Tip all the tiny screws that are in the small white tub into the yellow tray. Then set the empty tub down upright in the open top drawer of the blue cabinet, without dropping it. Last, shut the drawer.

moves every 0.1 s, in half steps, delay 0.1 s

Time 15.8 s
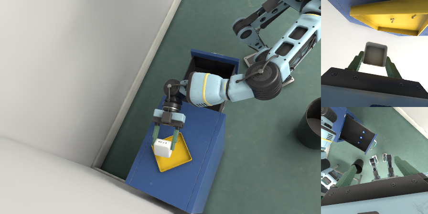C564 R506643424500600500463500593110e490624490 L456715301473519406596500472059e544680340

hold
hold
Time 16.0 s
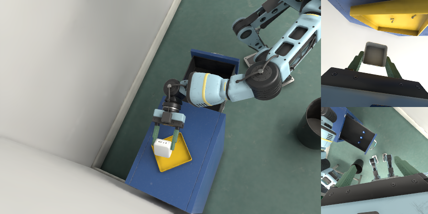C564 R506643424500600500463500593110e490624490 L456715301473519406596500472059e544680340

hold
hold
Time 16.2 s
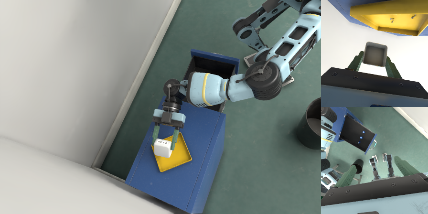C564 R506643424500600500463500593110e490624490 L456715301473519406596500472059e544680340

hold
hold
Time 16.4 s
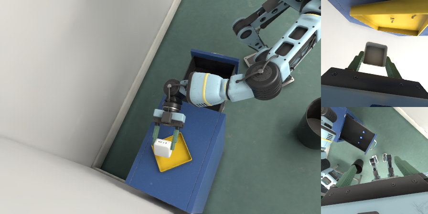C564 R506643424500600500463500593110e490624490 L456715301473519406596500472059e544680340

hold
hold
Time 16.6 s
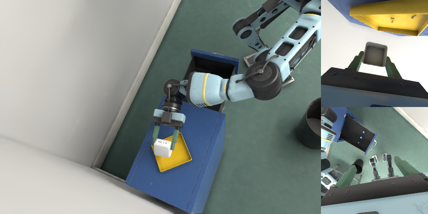C564 R506643424500600500463500593110e490624490 L456715301473519406596500472059e544680340

hold
hold
